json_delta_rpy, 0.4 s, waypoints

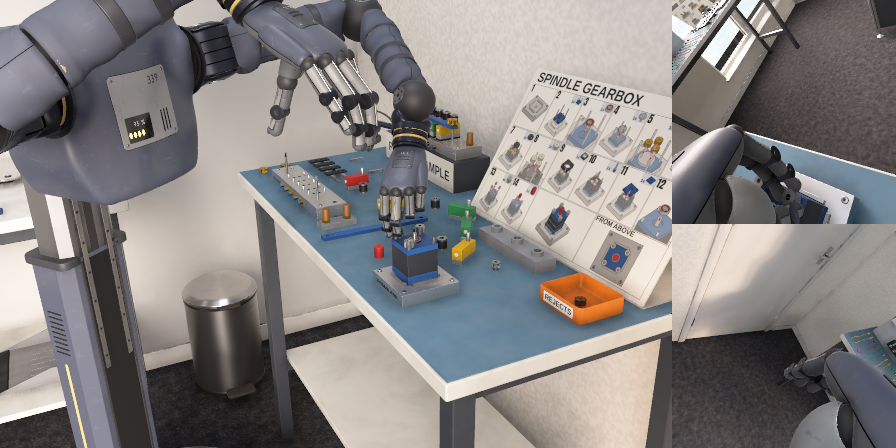R 559 -183 383, 0 0 -100, 100 0 0, 96, tips 15 -12 123, 21 106 124, 4 106 125, -13 107 122, -28 104 102. L 466 191 108, 0 1 -100, -22 98 1, 6, tips 16 -35 124, 24 -57 125, 6 -57 125, -10 -42 56, -22 -41 51. Base. Camera 939 -806 575, -47 80 -38, 87 49 -5

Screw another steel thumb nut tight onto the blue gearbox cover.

{"right": {"position": {"x": 0.7, "y": -0.1, "z": 0.1}}, "left": {"position": {"x": 1.5, "y": 0.9, "z": -0.2}, "rotation": {"roll": -0.3, "pitch": 0.3, "yaw": -46.7}, "grip": 0.00, "thumb": {"thumb_x": -0.9, "thumb_y": -10.8, "thumb_z": -3.3}, "index": {"index_x": -2.0, "index_y": 5.9, "index_z": -1.7}, "middle": {"middle_x": -0.1, "middle_y": 4.4, "middle_z": -1.9}, "ring": {"ring_x": -0.5, "ring_y": 0.5, "ring_z": 0.6}, "little": {"little_x": 0.7, "little_y": 0.9, "little_z": 0.7}}, "base": {"forward": 0.0, "left": -0.2, "turn_left": 0.0}}
